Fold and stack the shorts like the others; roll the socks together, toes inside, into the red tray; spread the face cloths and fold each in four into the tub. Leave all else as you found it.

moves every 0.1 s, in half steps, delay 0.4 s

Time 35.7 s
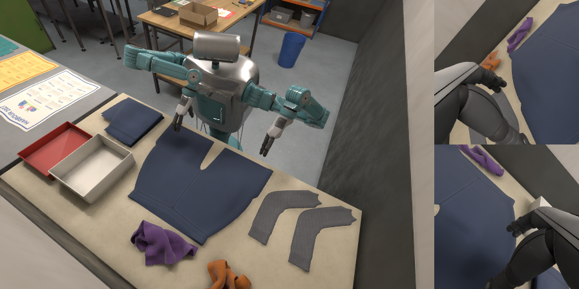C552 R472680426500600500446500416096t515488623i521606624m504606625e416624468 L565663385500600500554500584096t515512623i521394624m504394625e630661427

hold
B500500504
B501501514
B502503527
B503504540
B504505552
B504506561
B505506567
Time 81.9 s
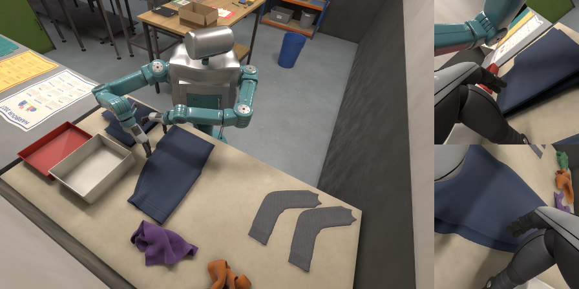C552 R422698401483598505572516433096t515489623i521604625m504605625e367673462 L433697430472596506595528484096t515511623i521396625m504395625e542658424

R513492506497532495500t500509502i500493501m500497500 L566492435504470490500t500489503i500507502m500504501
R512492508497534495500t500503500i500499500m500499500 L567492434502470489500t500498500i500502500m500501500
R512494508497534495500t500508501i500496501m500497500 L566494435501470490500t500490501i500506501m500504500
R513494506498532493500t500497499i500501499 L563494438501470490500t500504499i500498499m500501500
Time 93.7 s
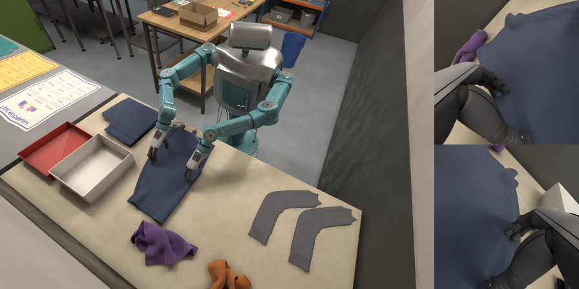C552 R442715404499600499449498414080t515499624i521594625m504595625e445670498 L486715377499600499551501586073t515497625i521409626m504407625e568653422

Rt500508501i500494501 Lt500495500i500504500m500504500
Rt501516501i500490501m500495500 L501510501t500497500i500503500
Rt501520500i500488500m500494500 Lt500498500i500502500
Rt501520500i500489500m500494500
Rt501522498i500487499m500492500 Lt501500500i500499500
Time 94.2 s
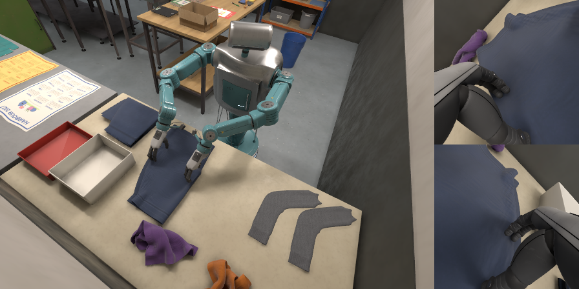C552 R442715404499600499449498414080t515499624i521594625m504595625e445670498 L486715377499600499551502586071t515495625i521411625m504408625e568653422

R497508500t501516498m500492499 Li500501500m500503501
Rt501507499i500496500m500496500 Lt501495500i500505500m500502500
Rt500491500i500506500m500501500 Lt501486500i500510500m500505500
R499508499t499483501i500511500m500505501 Lt501480499i500513500m500507500
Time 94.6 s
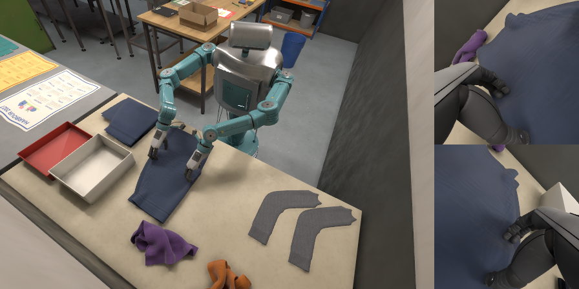C552 R443715404500600499449499414059t515512625i521583626m504589625e445670498 L486715378499600499551501586068t515494625i521413625m504410625e568653422

Rt499482501i500511500 Lt501485499i500510500
Rt499484500i500509500m500504500 Lt500491499i500507499m500507500
Rt500487500i500506500m500502500 Li500505499m500507500
Rt500490500 Lt500499500m500506500
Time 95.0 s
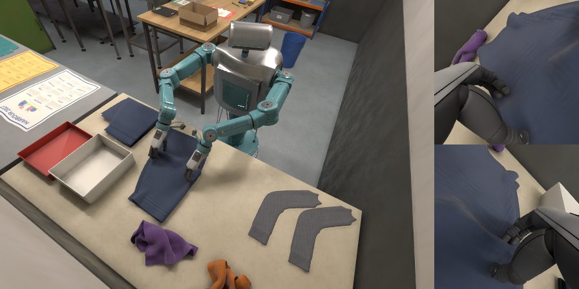C552 R442715404499600499449498414042t516523623i521577625m504583625e445670498 L486715378499600499551502586063t515492625i521416625m505412625e568653422

Rt501499500i500499500m500498500 Lt500501500i500502500
Rt501509500i500496500 Lt500503500i500498500m500501500
Rt501526499i500486500m500493500 Lt500508501i500492501m500497501
R500510500t503540494i499477498m500488499 Lt500511501i500489501m500495501
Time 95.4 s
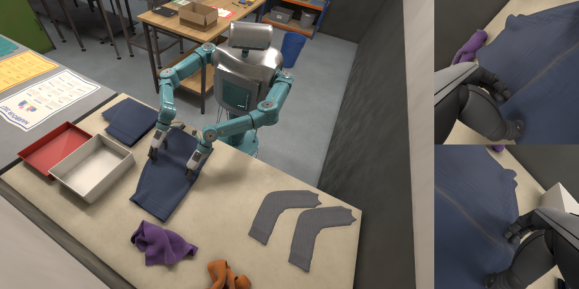C552 R442715404499600499449498414069t515504624i521589625m504588625e445670498 L486715378499600499551502586041t515479624i521426625m505419625e568653422

Rt503540491i499475497m500486498 Lt500511500i500489500m499494500
Rt502527492i500481496m500486497 Lt500510500i500491500
R497508500t500508498i500490498m500489499 Lt500508500i500493500m499496500
Rt499494504i500498500m500494501 Lt500506500i500495500
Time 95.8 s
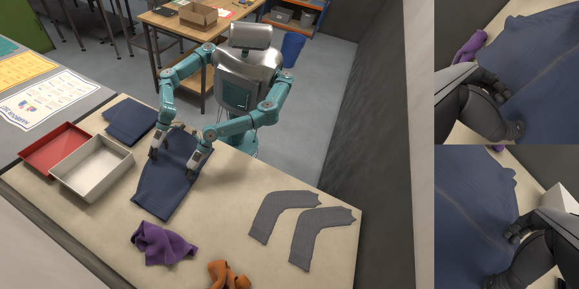C552 R442715404499600499449499414062t515508624i521585625m504586625e445670498 L486715378499600499551502586043t515481624i521425625m505420625e568653422

R499508501t498492504i500499501
R499510501t498492503 Lt500501500
Rt499494502i500500501m500498501 L501512499t501492500i500505500m500502500
Rt499495502 Lt501483499i500510500m500505500
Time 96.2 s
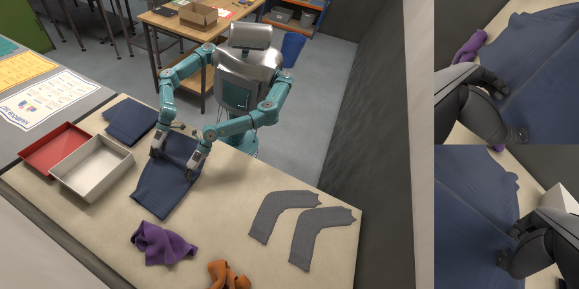C552 R442716404499600498449498414010t517543618i521565623m504570623e445671498 L486715378499600499551501586062t515491624i521414625m504415625e568653422

Rt499495502i500501501m500499501 Lt501476498i500515500m500507500
L500510500t501482498i500511499m500506500
Lt501490499m500505500
Rt499492501i501505500m500503500 Lt500501500i500502499m500501500
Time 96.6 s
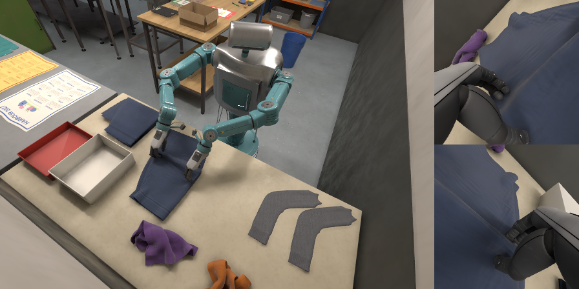C552 R442715404499600498449497414015t516536622i521564624m504567625e445671498 L486715378499600499551502586063t515492624i521414625m504415625e568653422

R499512501t499483502i501513501m500510501 Lt500510501i500496500m500498500
Rt499478501i500517500m500515500 Lt500515501i500493501m500496501
Rt500479501i500516500m500514500 Lt500515501i500493501m500495501
R499512501t500481501i500512500m500511500 Lt500513501i500494501
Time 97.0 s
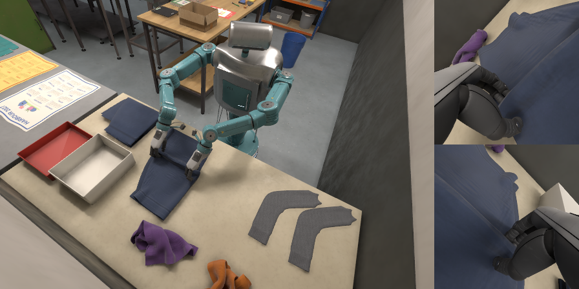C552 R442715404499600498449498414017t516534623i521564625m504567625e445671498 L486715378499600499551502586035t516474623i521425625m504422624e568653422

R500510500t500485500i500508500m500507500 Lt500509500i500496500m500496501
Rt500487500i500505500m500505500 Lt500507500i500496500
L501512499
Rt501499500i500501500 Lt500502501
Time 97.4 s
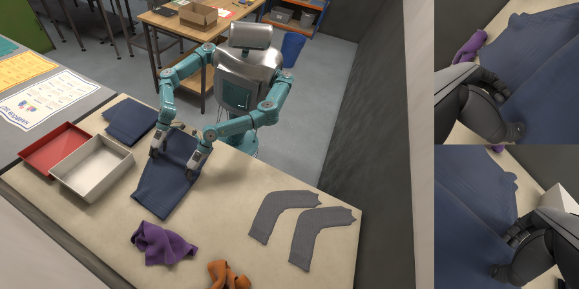C552 R442715404499600498449498414045t515519624i521579625m504579625e445670498 L486715378499600499551502586050t515484624i521420625m504419625e568653422

Rt501512500i500494500m500497500 Lt500499501i500499500m500499501
Rt502524498i500486499m500492499 Lt501491500i500504500m500502500
Rt502534495i500479498m500489499 Lt501482498i500510499m500505499
Rt502527495m500490499 L500510500t502472496i499517498m500509498
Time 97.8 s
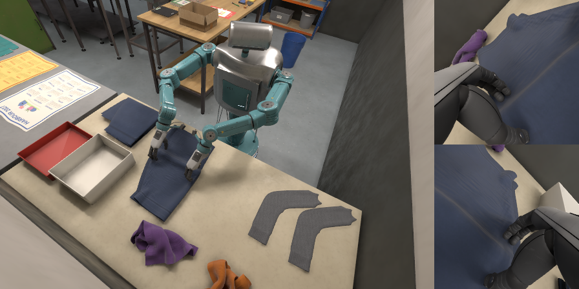C552 R442715404499600498449498414064t515507624i521586625m504586625e445670498 L486715378499600499551502586061t515493624i521416625m504417625e568653422

Rt501514497i500491499 L500510500t502469494i499520497m500511498
Rt500498501i499500500m500499500 Lt501481496i500514498m500510499
R499508501t499484504i500508501m500504501 Lt500495499i500507499m500507500
Rt499476504i500512502m500506502 L501510501t499504502i500502500m500504501
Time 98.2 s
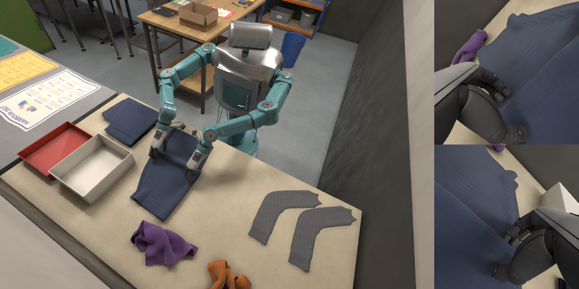C552 R442716404499600499449498414022t516535621i521569624m504576624e445671498 L486715378499600499551501586041t515479623i521424625m504421624e568653422

Rt499477503i501513502m500506502 Lt499506503i500501501
Rt499479502i501510501m500505501 Lt499506502i500500501m500502501
Rt499483500i500507500
Rt499486500i500505500m500503500 Lt500504501m500502501
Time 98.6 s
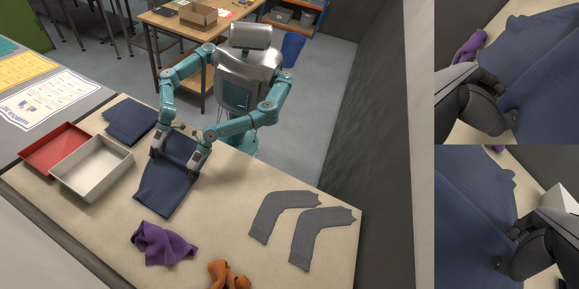C552 R442715404499600498449498414031t516529623i521573624m504577625e445671498 L486715378499600499551502586016t516464621i521434624m504431623e568653422

Rt499492500i500501500m500499500
Rt500510500i500495500m500497500 Lt500506501i500497501m500499501
Rt502528496i500484498m500492498 Lt499511501i500491501m500493501
Rt503543490i499476495m500487497 Lt499514501i500488501m500490501
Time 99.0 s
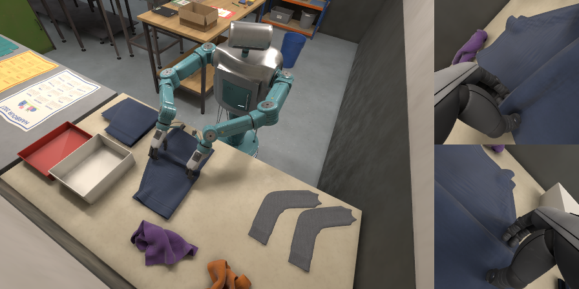C552 R442715404499600498449498414054t515512624i521582625m504581625e445670498 L486715378499600499551502586020t516469623i521435624m504432624e568653422

Rt503540488i499476494m500487497 Lt500513501i501488500m500490500
R499508499t502521493i499486496m500490498 Lt500511501i501490500m500492500
Rt500503500i500494499m500494500 Lt500509500i501492500m500494500
R497508500t499496503i500497501m500497501 Lt500508501m500495501
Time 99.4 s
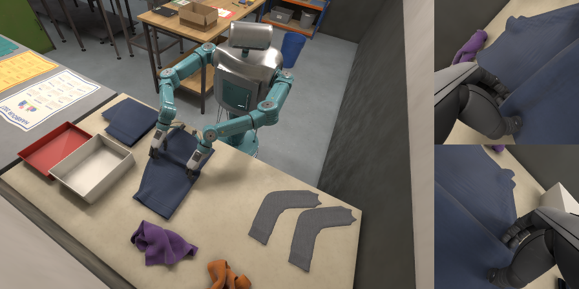C552 R443716404499600499449499414026t516530622i521569624m504574624e445671498 L486715378499600499551502586032t515476624i521429625m504428625e568653422

R497510500t499494503i500499501m500498501 Li500496501m500497501
Rt499494503i500500501
Rt499495502m500499501 L500512500t501495500i500502500m500500501
R499512501t499494502i501502501 Lt501485498i499509499m500504499
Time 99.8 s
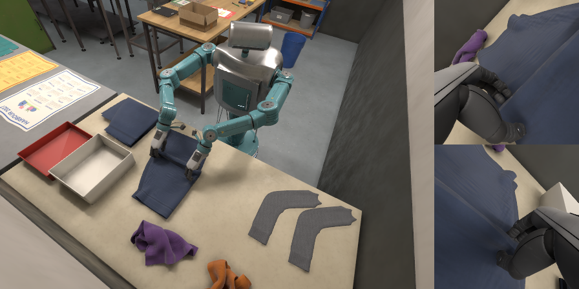C552 R442716404499600498449498414008t517542619i520563623m504567623e445671498 L486715378499600499551501586048t515484624i521421625m504421625e568653422

Rt499494502 Lt502475496i499515498m500507499
Ri500503501 L501510499t502474494i499516497m500508498
Rt499495502 L501510499t501484496i500511498m500507499
R499512501t499492502i500505501m500502501 Lt500496499i500505499m500505500
Rt499487502i500509501m500507501 L500508500t499504502i500501501m500502501
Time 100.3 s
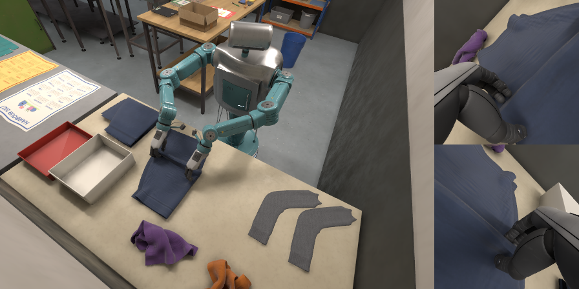C552 R442716404499600498449497414013t516537622i521563624m504566624e445671498 L486715378499600499551501586043t515480624i521423625m504422625e568653422

R499512501t500483502i500511501m500509501 L500510500t499506502i500499501
R499510501t500484502i500510501m500509501 Lt499506502m500500501
Rt500485501i501508500m500507500 Lt500505502
Rt500487501i501506500 L500512500t500504502i500498501m500500501
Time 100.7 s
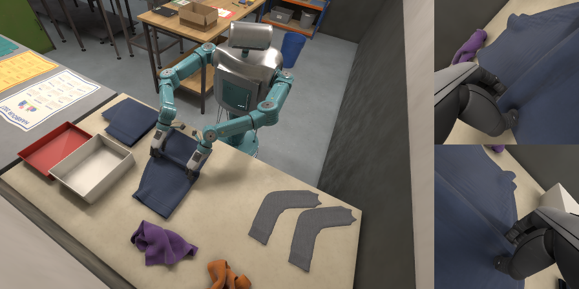C552 R442715404499600498449498414016t516535623i521565625m504566625e445671498 L486715378499600499551502586016t516463621i521434623m504430623e568653422

Rt500488500 Lt500504501
Rt500496500i500499500m500498500 L501512501t500504501i500497501
Rt500506500i500497500m500499500 Lt500505501m500499501
Rt501520497i499489499m500494499 Lt500508501i501495501m500497501
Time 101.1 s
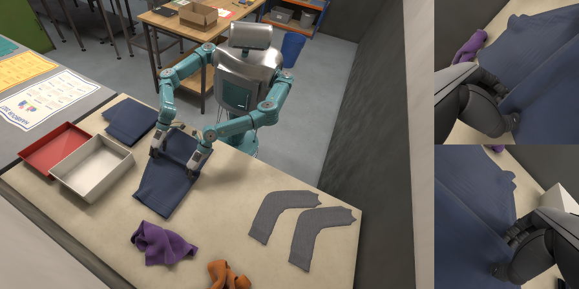C552 R442715404499600498449498414037t515523624i521575625m504575625e445670498 L486715377499600499551502586020t515468622i521434624m504430624e568653422

Rt502533491i499481496m501491497 Lt500510501i501494501m500497501
Rt503536487i499478494m501488497 L500512500t500510501i501494501m500497501
Rt502522492i500486496 Lt500509501i500494501m500497501
Rt500505500i500494499m500496500 Lt500508501i500494501m500496501
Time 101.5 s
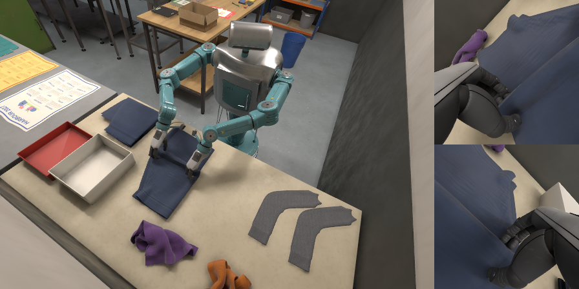C552 R442715404499600498449498414044t515517624i521576625m504576625e445670498 L486715378499600499551502586022t515469623i521433624m504430624e568653422

R500510500t500498502i500498500m500498501 L501510501
Rt499496503i500499501 Lt500505501i500495501
Rt499495503i500500501 L501512499t500504501
Rt499495502i500501501m500499501 Lt500499500i500501500m500502500
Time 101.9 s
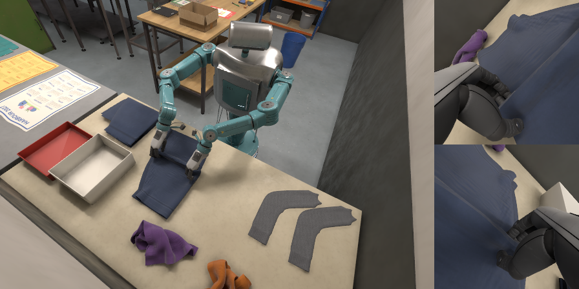C552 R442716404499600498449498414007t517543618i521563623m505567623e445671498 L486715378499600499551502586033t515477624i521429625m504429625e568653422

Rt499494502i500503501m500501501 Lt500489498i500507498m500503499
Rt499488502i500506501m500503501 L500512500t501477494i500515496m500507498
Rt499485502i500507501m500504501 L500510500t502469491i499519495m500509497
Rt499485502i500507501m500504501 Lt502478493m500508498
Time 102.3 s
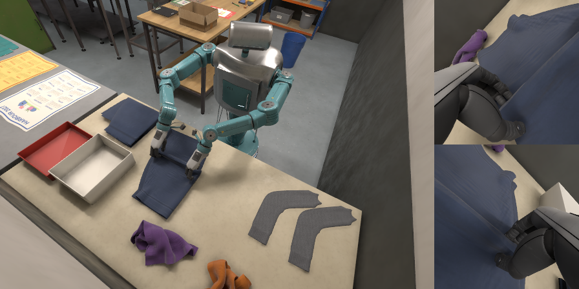C552 R442716404499600498449498414011t516539622i521563624m505566624e445671498 L486715378499600499551502586040t515481625i521426626m504426625e568653422

R499512501t500486502i501506501m499504501 L500508500t501492498i500507499m500505500
Rt500488502i501506501 Lt500500501i500504500m500502501
Rt500489502m499503501 L501510499t500502502i500502501
R499512501m500502500 Lt500503501m500500501
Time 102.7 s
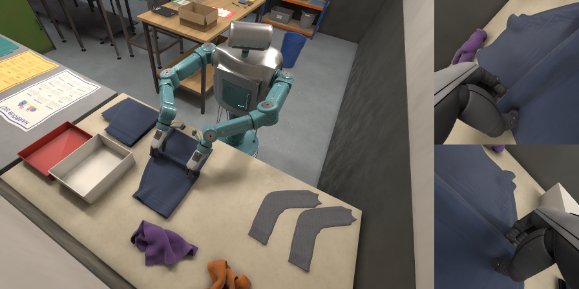C552 R442715404499600498449498414024t515530623i521568625m505569625e445671498 L486715378499600499551501586009t516460620i521438623m504434623e568653422

Rt500492501 Lt500502501i500501500
Rt500499501i500498500m500498500 L501512499t500502501i500500501m500500501
Rt500510498i499493499m500496499 Lt500503501i500498500m500499501
R500512500t502523494i499485496m500492498 Lt499507501i500495501m500496501
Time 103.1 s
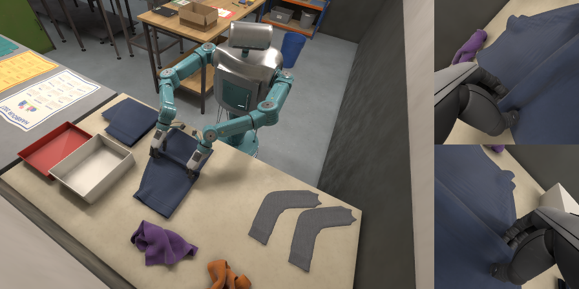C552 R442715404499600498449498414034t515523624i521572626m504572626e445671498 L486715378499600499551502586011t516464622i521439624m504436623e568653422

Rt503534488i499479493m501488496 Lt499509502i500492501m500495501
Rt502524491i500485495m501491497 L500510500t499509502
Rt500509497i500493498m500496499 Lt500508502i501492502m500495502
Rt500502500i500497500m500498500 Lt500507501i501493501
R497508500t499499502i500499501m500499501 Lt500507501i501494501
